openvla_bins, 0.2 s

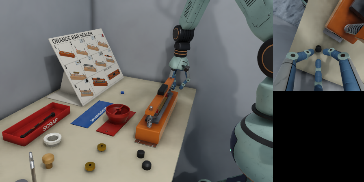R 195 -25 1103, -6 92 38, -94 -17 28, 29, tips 0 -22 147, 19 11 147, -20 11 147. Base. Camera 437, 7 -92 -38

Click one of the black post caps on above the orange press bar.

128 128 128 128 128 128 52 128 128 128 128 128 128 128 128 128 128 128 128
